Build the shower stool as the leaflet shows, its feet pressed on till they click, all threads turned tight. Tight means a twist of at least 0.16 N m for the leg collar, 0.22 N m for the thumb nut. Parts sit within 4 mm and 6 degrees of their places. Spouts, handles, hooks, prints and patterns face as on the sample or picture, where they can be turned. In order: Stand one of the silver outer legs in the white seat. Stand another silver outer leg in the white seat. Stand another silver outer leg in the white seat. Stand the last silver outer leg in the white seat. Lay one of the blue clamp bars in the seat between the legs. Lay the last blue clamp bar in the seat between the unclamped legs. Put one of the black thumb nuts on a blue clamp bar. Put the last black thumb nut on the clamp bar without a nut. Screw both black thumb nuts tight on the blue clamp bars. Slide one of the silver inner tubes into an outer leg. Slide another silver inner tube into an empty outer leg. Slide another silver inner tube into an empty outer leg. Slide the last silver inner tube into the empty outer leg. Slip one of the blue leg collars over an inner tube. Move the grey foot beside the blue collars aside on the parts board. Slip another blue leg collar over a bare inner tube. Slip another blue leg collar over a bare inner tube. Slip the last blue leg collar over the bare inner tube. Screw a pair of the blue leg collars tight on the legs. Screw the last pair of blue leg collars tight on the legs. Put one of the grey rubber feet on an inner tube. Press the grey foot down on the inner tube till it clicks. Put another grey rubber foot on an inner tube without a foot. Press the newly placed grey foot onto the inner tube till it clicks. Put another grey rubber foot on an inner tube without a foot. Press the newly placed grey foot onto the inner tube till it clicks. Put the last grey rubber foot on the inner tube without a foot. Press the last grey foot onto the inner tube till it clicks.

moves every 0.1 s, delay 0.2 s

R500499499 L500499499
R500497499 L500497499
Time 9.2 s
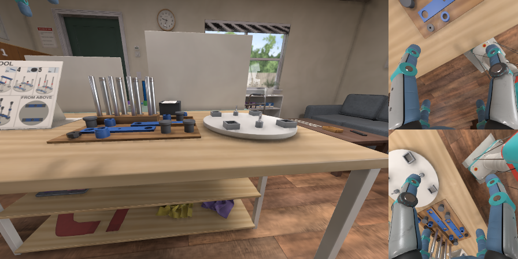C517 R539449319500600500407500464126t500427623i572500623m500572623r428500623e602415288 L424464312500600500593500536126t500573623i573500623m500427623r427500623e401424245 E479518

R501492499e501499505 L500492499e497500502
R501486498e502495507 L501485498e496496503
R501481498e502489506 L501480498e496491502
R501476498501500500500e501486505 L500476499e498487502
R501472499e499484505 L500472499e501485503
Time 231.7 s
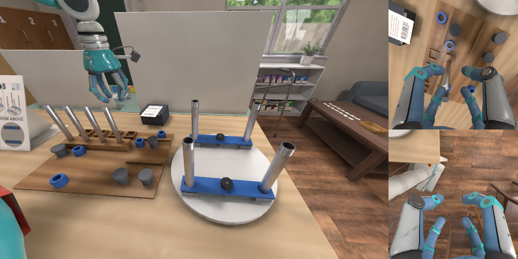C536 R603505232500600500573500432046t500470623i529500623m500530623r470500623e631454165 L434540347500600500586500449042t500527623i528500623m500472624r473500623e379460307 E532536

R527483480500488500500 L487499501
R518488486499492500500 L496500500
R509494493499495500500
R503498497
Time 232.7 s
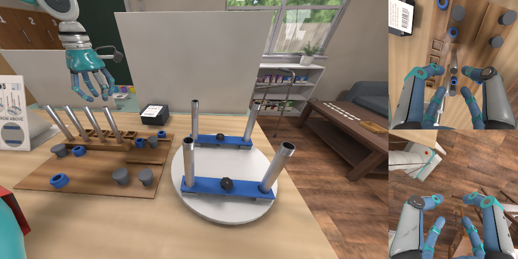C536 R616497223500600500585500448046t500470623i529500623m500530623r470500623e623445150 L427540348500600500584500445042t500527623i528500623m500472624r473500623e377456304 E532536

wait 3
L499507499
L499515499
L499522499
L499525499
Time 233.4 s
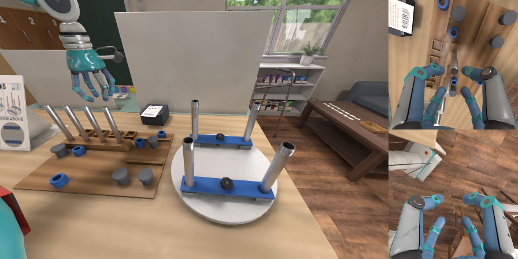C536 R616497223500600500585500448046t500470623i529500623m500530623r470500623e623445150 L427541348500600500584500445042t500527623i528500623m500472624r473500623e377457304 E532536

L499525499
L499523499
L500519499
L500515500
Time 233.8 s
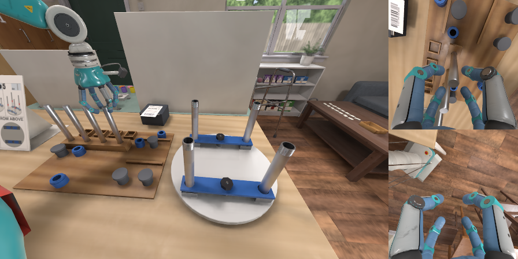C536 R616497223500600500585500448046t500470623i529500623m500530623r470500623e623445150 L427551347500600500584500445042t500527623i528500623m500472624r473500623e378463306 E532536

L500508500
hold
hold
hold
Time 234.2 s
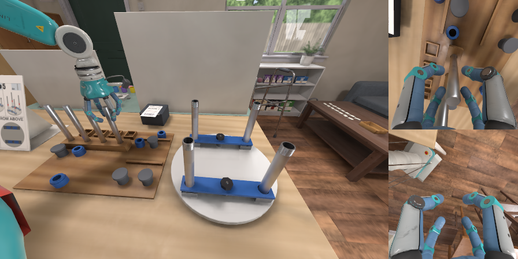C536 R616497223500600500585500448046t500470623i529500623m500530623r470500623e623445150 L427558347500600500583500445042t500527623i528500623m500472624r473500623e379467308 E532536

hold
Lt500495500i496500500m500506500r504500500
hold
Lt500494499i496500500m500506499r504500500
Lt500494499i496500500m500506499r505500500
Lt500495500i496500500m500506500
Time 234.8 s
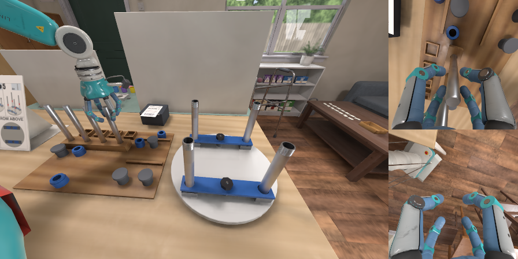C536 R616497223500600500585500448046t500470623i529500623m500530623r470500623e623445150 L427558347500600500584500445032t500522623i524500623m500477623r476500623e379467308 E532536

Lt500496500i496500500r505500500
Lt500496500i496500500m500505500r505500500
Lt500496500i496500500m500506500r505500500
Lt500496500i495500500m500506500r505500500
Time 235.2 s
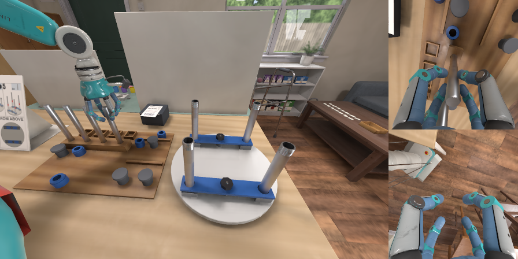C536 R616497223500600500585500448046t500470623i529500623m500530623r470500623e623445150 L427558347500600500584500445022t500517623i521500623m500482623r480500623e379467308 E532536

Li495500500m500503500r505500500
Lt500501500i495500500m500500499r505500500
Li495500500r501500500
Lt500495498i495500498m500508497r506500497
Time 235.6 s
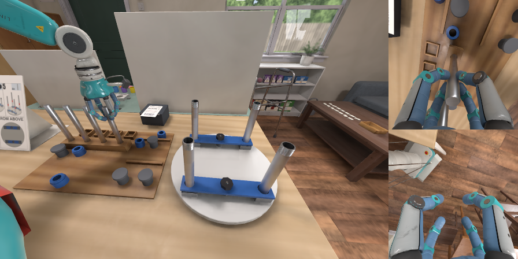C536 R616497223500600500585500448046t500470623i529500623m500530623r470500623e623445150 L427558347500600500584500445017t500515624i516500623m500485624r485500624e379467308 E532536

Lt500487494i484500491m500519490r517500490
Lt500481489i476500483m500527483r526500483
Lt500486492i480500488m500522487r521500488
L500493500
L500483500i482500489
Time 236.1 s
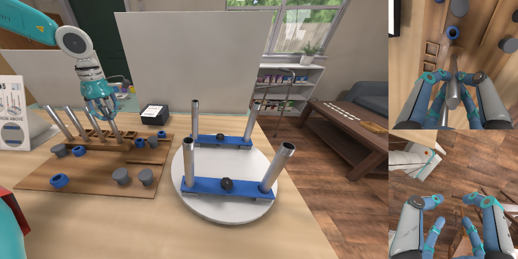C536 R616497223500600500585500448046t500470623i529500623m500530623r470500623e623445150 L427558347500600500584500445013t500513623i513500622m500487623r487500623e379467308 E532536

L503471498m500522487
L510460494
L523460490
L537470484
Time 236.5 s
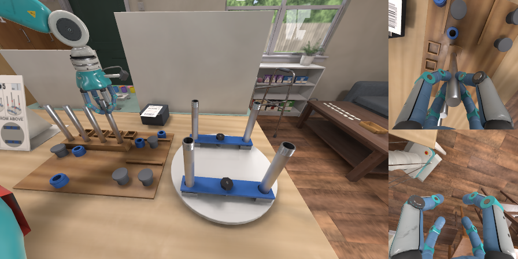C536 R616497223500600500585500448046t500470623i529500623m500530623r470500623e623445150 L428550347500600500584500445013t500513623i514500623m500487623r487500623e378463307 E532536

L546479480t500485492i480500488m500523486r521500487
L549481479500501500500t500483491i478500486m500526484r524500485
L549481479t500482489i475500483m500528481r526500482
L549481479t500486492i482500489m500522487r520500488e527517525
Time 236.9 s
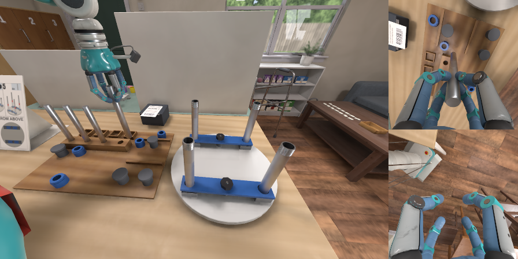C536 R616497223500600500585500448046t500470623i529500623m500530623r470500623e623445150 L444538340500600500583500445013t500513623i514500623m500487623r487500623e380462309 E532536

L549481479500500499500e533515527
L550481478e537516526
L549481478e543515525
Re500499500 L549480478e548511524
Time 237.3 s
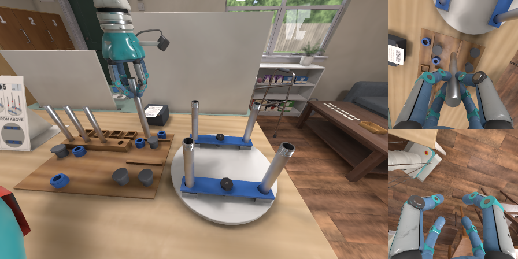C536 R616498223500600500585500448046t500470623i529500623m500530623r470500623e623445150 L465530331500600500583500444013t500513623i514500623m500487623r487500623e392469320 E532536

L549481478e553508521
L549482478e555505518
L549480479500501499500
L548481478
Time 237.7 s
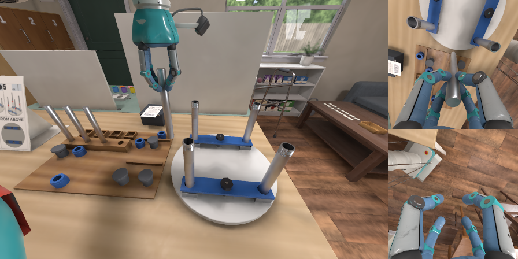C536 R616498223500600500585500448046t500470623i529500623m500530623r470500623e623446150 L487523322500600500583500444013t500513623i514500623m500487623r487500623e412475330 E532536

L549480478e557488505
L549481478e556481501
L549480478e556482496
L549481478500501499500e553486493
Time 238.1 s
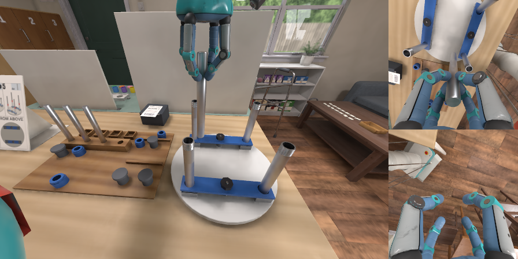C536 R616497223500600500585500448046t500470623i529500623m500530623r470500623e623445150 L508514313500600500582500443013t500513623i514500623m500487623r487500623e437473335 E532536

L548481478e550477488
L545482479e546476485
L538483482
L529487486
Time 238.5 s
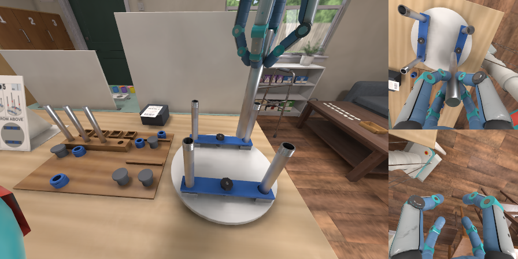C536 R616497223500600500585500448046t500470623i529500623m500530623r470500623e623445150 L529507304500600501582500442013t500513623i514500623m500487623r487500623e460464332 E532536

L517492492499501500500
hold
hold
Li483500490m501523486r519500489
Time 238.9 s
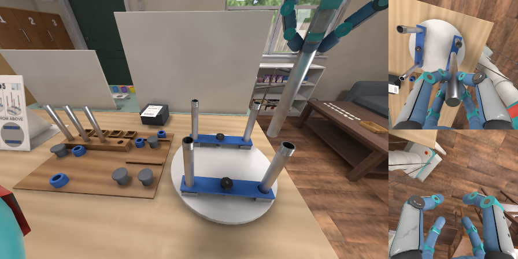C536 R616497223500600500585500448046t500470623i529500623m500530623r470500623e623445150 L540502300500600500581500442013t500513623i514500623m500487623r487500623e473459326 E532536

hold
L500499499
L501499499
L506499497
L513498494
